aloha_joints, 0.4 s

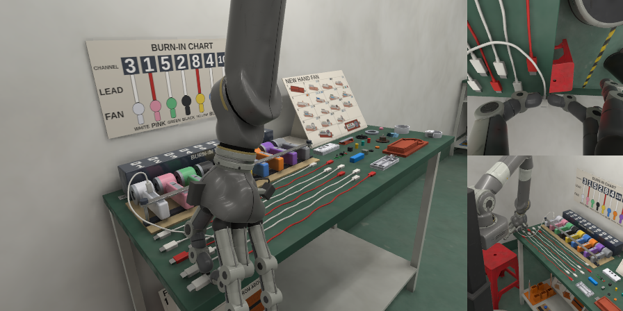R joints 3 57 12 117 109 9 96, 528 151 29, 15 31 -94, -90 43 0, 9, tips 0 -18 158, 30 108 170, 0 14 160, -30 107 170. Torso joints 905. Base. Camera 325 423 341, 45 -83 -33, -89 -45 -7
[0.051, 0.995, 0.215, 2.036, 1.899, 0.153, 1.671, 0.06, 0.000, -0.018, 0.158, 0.030, 0.108, 0.170, 0.000, 0.014, 0.160, -0.030, 0.107, 0.170, 0.905, 0.000, 0.000, 0.000]

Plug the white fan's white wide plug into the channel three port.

[0.018, 0.963, 0.189, 2.054, 1.911, 0.157, 1.651, 0.00, 0.000, -0.014, 0.156, 0.030, 0.105, 0.171, 0.000, 0.009, 0.157, -0.030, 0.106, 0.171, 0.905, 0.000, 0.000, 0.000]
